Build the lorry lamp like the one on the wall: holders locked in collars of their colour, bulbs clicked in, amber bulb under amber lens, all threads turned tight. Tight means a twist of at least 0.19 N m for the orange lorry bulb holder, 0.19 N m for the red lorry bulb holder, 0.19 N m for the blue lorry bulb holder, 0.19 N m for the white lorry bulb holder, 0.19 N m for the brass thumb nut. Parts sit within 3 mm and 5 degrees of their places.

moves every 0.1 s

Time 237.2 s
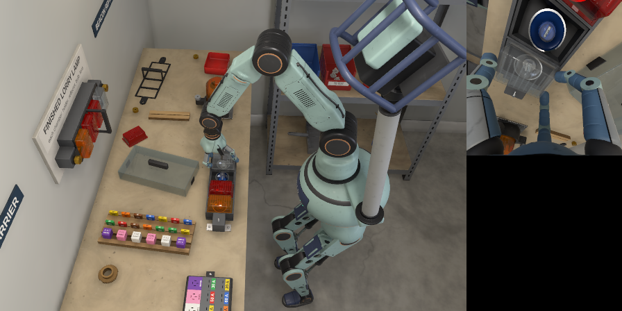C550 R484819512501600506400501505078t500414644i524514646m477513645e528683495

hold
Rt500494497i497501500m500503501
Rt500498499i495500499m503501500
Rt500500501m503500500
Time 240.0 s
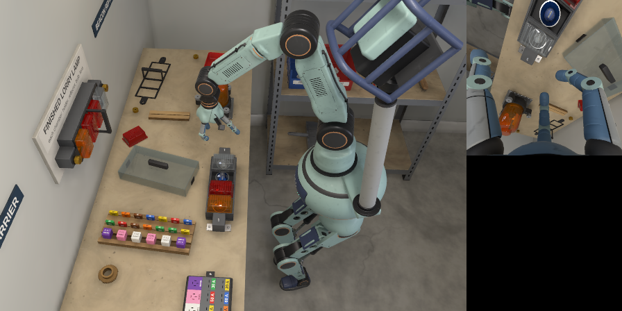C550 R481789520501600506400500505088t500403640i526515647m474515647e547671499

B500476503
B500473503
B500471504
B500469504
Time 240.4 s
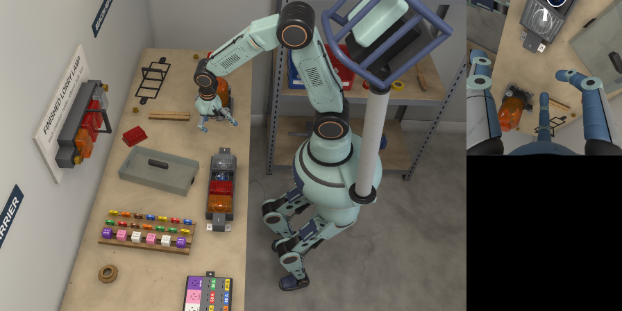C550 R480789531500600506400500504088t500403640i526515647m474515647e545671510

B500467504
B500465504
B500463505
B500462505
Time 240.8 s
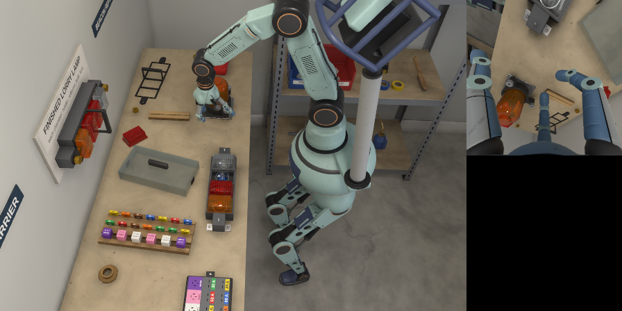C550 R477789545500600506400500502088t500403640i526515647m474515647e543671524

B500462505
B500461505
B500461505
B500461505
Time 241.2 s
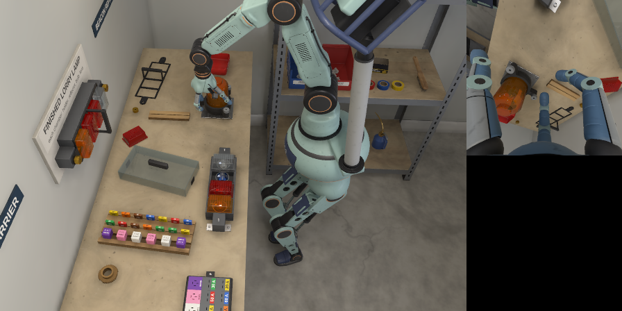C550 R474789560500600506400500501088t500403640i526515647m474515647e540671541

B500461505
B500461505
B500462505
B500464505
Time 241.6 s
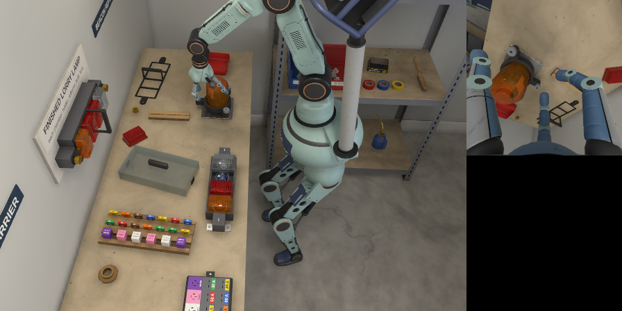C550 R471789574500600506400500499088t500403640i526515647m474515647e537671557

B500465504
B500466504
B500468504
B500470504
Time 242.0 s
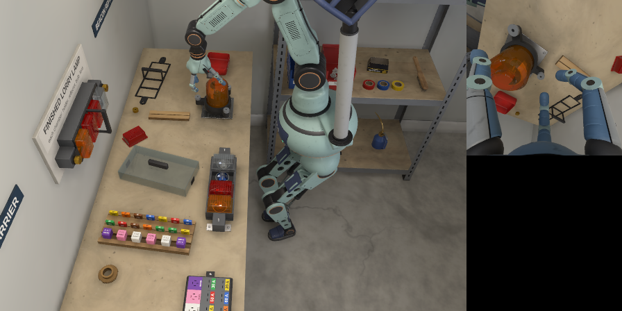C550 R468789587500600506400500498088t500403640i526515647m474515647e535671571

B500473504
B500475503
B500478503
B500481502
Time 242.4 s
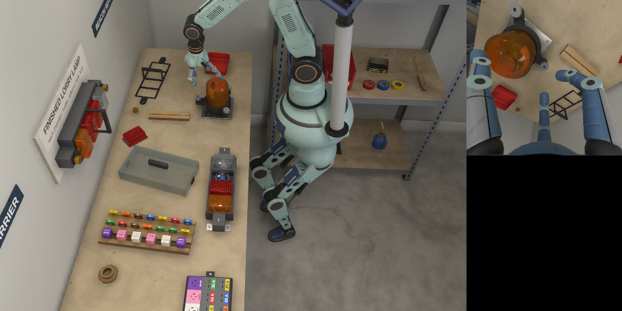C550 R466789598500600506400500497088t500403640i526515647m474515647e532671581

B500483502
B500486502
B500490502
B500493501
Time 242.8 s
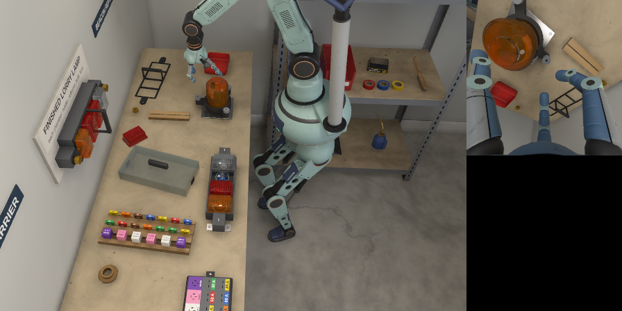C550 R465789602500600506400500496088t500403640i526515647m474515647e531671587

hold
hold
hold
R492498494500509500500
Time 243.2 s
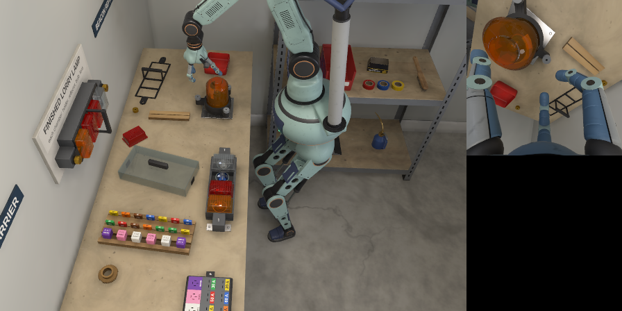C550 R464789602500600506400500498088t500403640i526515647m474515647e531671588

R484496489500519500500
R478500485499527500500
R475504483499531501500
R475507483499533501500
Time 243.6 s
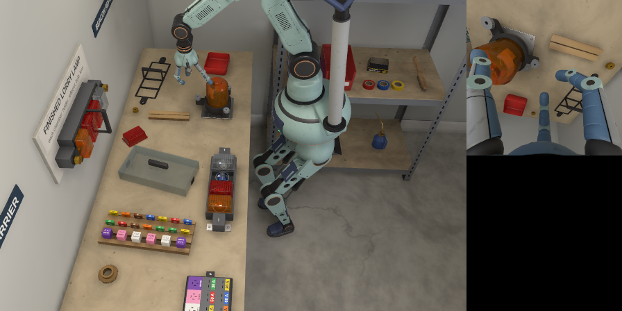C550 R455789596502600505408500538088t500403640i526515647m474515647e524674587

R475508482499534501500
R475509483499534501500
R475510483499534502500
R475510483499534502500
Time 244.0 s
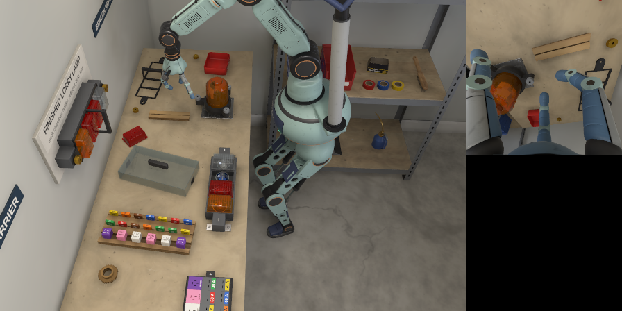C550 R444793588503600502439500579088t500403640i526515647m474515647e515681585

R476510483499534502500
R476511483500534501500
R476511484500534501500
R476511483500534502500
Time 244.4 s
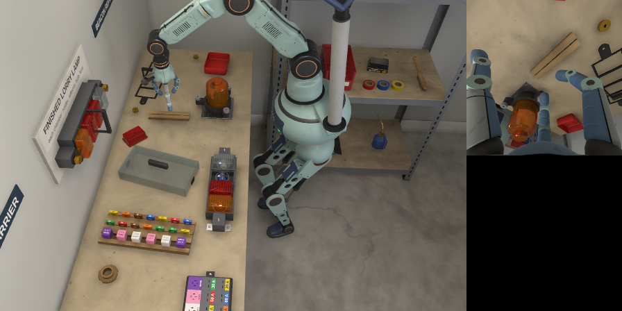C550 R433798581503600501485500599088t500403640i526515647m474515647e506688583

R477511484500534502500
R476512483500534502500
R476512483500534502500
R477513484500533502500
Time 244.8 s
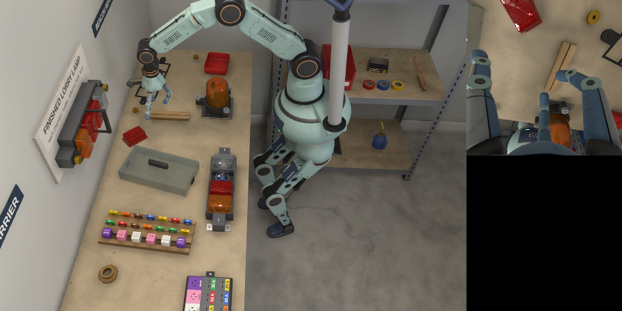C550 R423803574502600500536499593088t500403640i526515647m474515647e498697580

R477513484500534502500
R477513484500534502500
R477514484500532501500
R475518482500521501500
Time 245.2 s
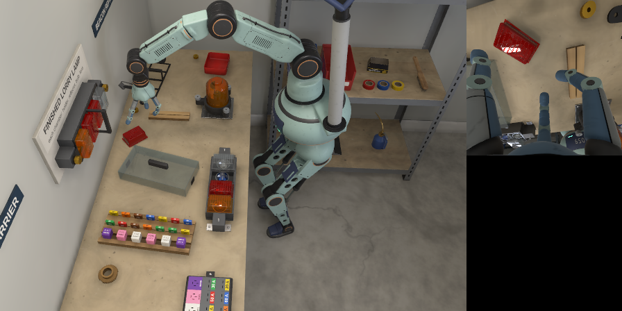C550 R412809566501600500575499567088t500403640i526515647m474515647e491707577

R473522481500509501500
R480523486
R489520492
R496511497
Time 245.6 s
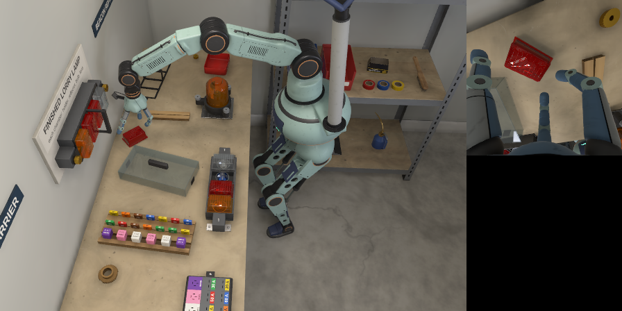C550 R405817561501600500577499563088t500403640i526515647m474515647e484721573

R499504499
hold
hold
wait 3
R500508500
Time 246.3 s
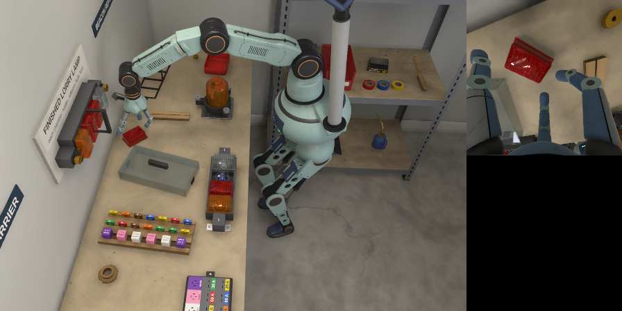C550 R405818561500600500577500564088t500403640i526515647m474515647e484722573

R500517500
R501521500
R500518500
R500516500
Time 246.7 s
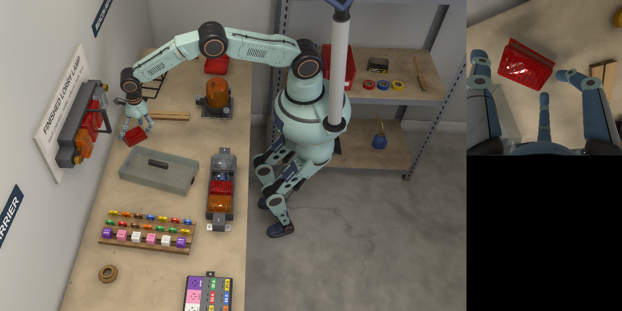C550 R405826561500600500577500564088t500403640i526515647m474515647e483726573

R500512500
R500507500
hold
hold
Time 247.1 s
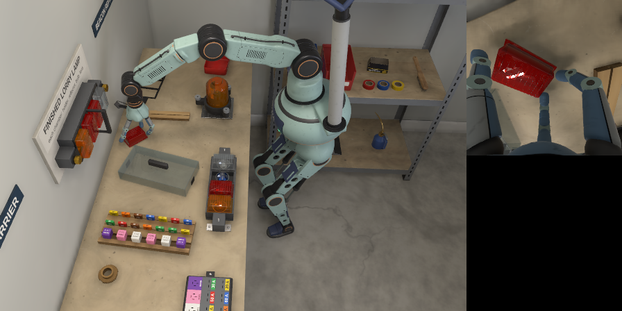C550 R405830561500600500577500564088t500403640i526515647m474515647e482728573

hold
Rt500502501i497498501m503498501
hold
Ri496498501m504498501
Rt500503501i495497500m505497500
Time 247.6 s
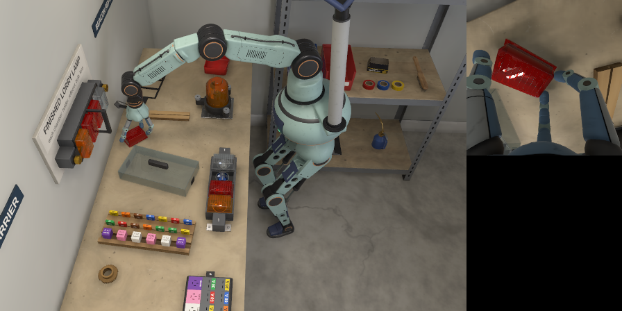C550 R405830561500600500577500564082t500406641i522513648m477513648e482728573

Ri495497499m505497499
Rt500504502i494497499m506496499
Rt500506502i495497499m505497499
hold
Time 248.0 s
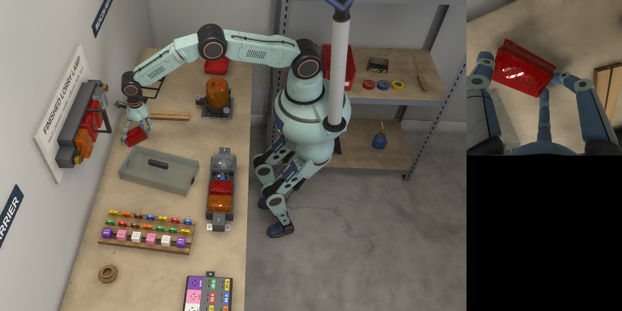C550 R405830561500600500577500564070t500411643i517510647m483510647e482728573

Ri497498499m504498499
Rt500506502i496496499m505496499
Rt500508503i495495498m506495498
Ri494494497m505494497
R500499500i494493497m504493497
R503492500500498500500m503493497
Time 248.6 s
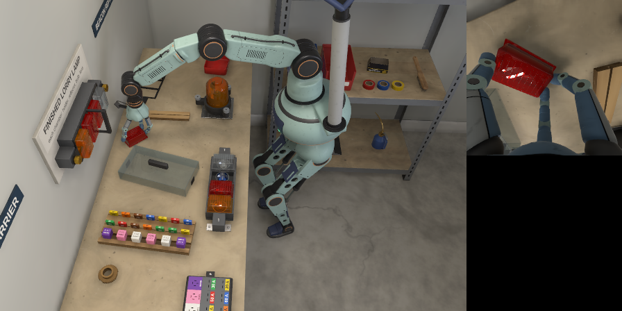C550 R405829561500600500577500564065t500413643i515509647m486509647e482728573

R507483499500494500500
R516473497500484500500
R525467494500473500500
R530464491500467500500
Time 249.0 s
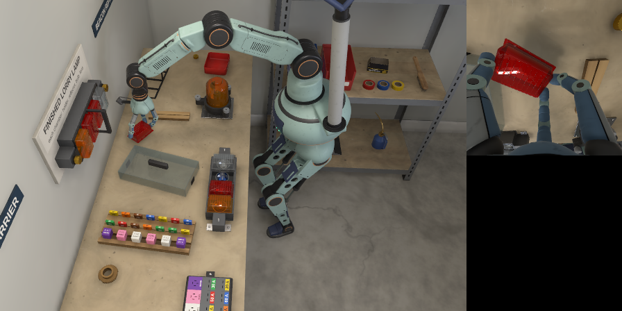C550 R413817559499600500555500583065t500412643i514509647m485509647e488715573

R532466488500467499500
R533469484500466499500
R535473481500466499500
R535477477501466499500
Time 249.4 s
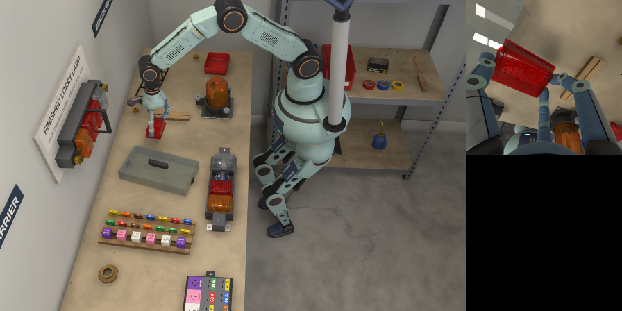C550 R428804552499600500508500600065t500412643i514509647m485509647e499698570

R536480474501466499500
R536484472500467499500
R536487470500467499500
R534492469500467499500
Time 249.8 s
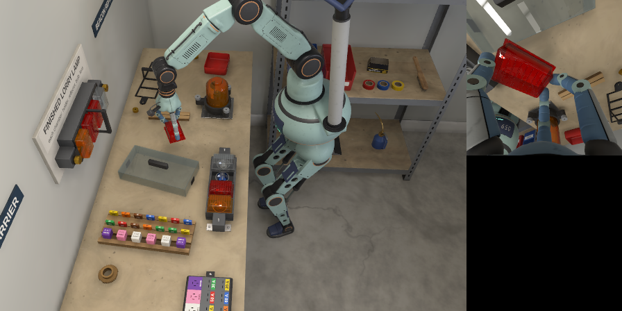C550 R442798542499600500464499593065t500412643i514509647m485509647e510687567

R534495468500467499500
R534497466500466499500
R533499465500466499500
R533502465500467499500
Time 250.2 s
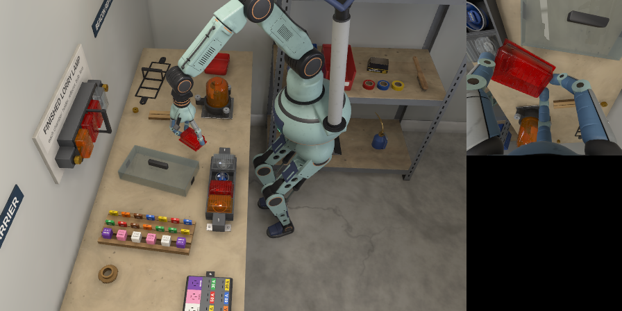C550 R458797525499600501419499559065t500412643i514509647m485509647e518683562

R532505464500467499500
R530507464500467499500
R531510464500468499500
R531512463499476499500
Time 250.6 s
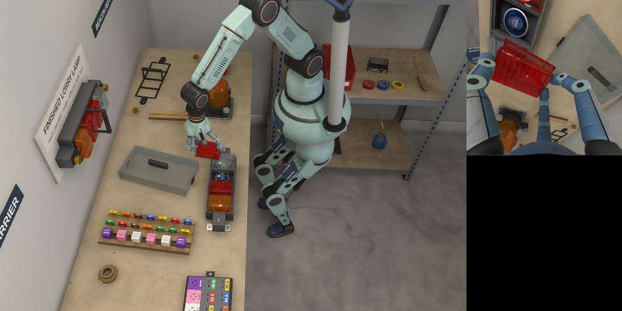C550 R472801510500600501401499515065t500412643i514509647m485509647e522682555

R529515462499486499500
R526521465500493500500
R522526471
R513525483
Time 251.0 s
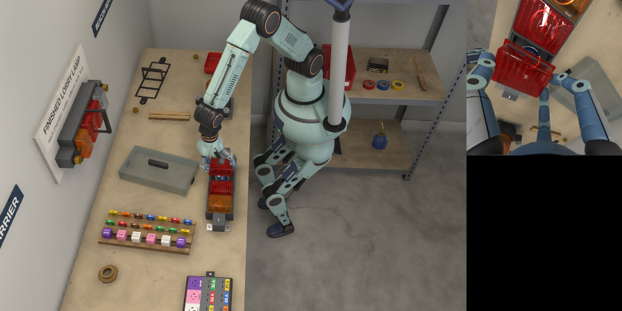C550 R482809497499600501400499506065t500412643i514509647m485509647e523687546

R504520494
R500511500499500499500
R499504501
hold
